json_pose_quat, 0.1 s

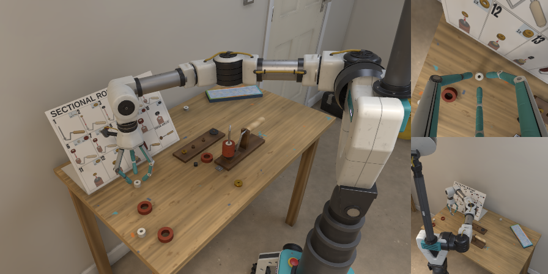R 680 66 822, 0 0 -100, -44 -90 0, 39, tips 0 -26 199, 22 13 200, -22 13 199. Base. Camera 240 731 1555, 23 -77 -59, -96 -29 1
{"arm": {"position": [0.680, 0.066, 0.822], "rotation": [0.001, -0.975, 0.223, 0.001], "gripper": 0.039, "thumb": [0.000, -0.026, 0.199], "index": [0.022, 0.013, 0.200], "middle": [-0.022, 0.013, 0.199]}, "base": [0.000, 0.000, 0.000]}

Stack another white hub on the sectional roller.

{"arm": {"position": [0.680, 0.067, 0.805], "thumb": [0.000, -0.027, 0.199], "middle": [-0.023, 0.013, 0.199]}}
